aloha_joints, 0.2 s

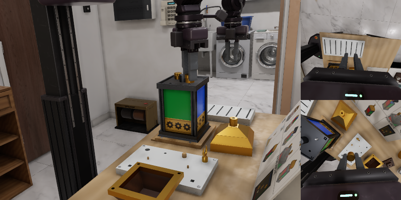R joints 99 25 -125 88 -59 9 -73, 515 -143 226, 0 0 -100, 72 -69 0, 24. L joints 96 39 -125 81 -59 9 43, 534 277 206, 0 0 -100, 100 0 0, 18. Torso joints 945. Base. Camera 758 -798 376, -47 83 -29, 88 47 -6
[1.674, 0.689, -2.190, 1.421, -1.034, 0.152, 0.748, 0.16, 1.734, 0.433, -2.189, 1.532, -1.023, 0.166, -1.278, 0.22, 0.945, 0.000, 0.000, 0.000]

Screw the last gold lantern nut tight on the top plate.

[1.675, 0.689, -2.190, 1.422, -1.034, 0.153, 0.748, 0.16, 1.744, 0.374, -2.187, 1.554, -1.019, 0.168, -1.358, 0.00, 0.945, 0.000, 0.000, 0.000]
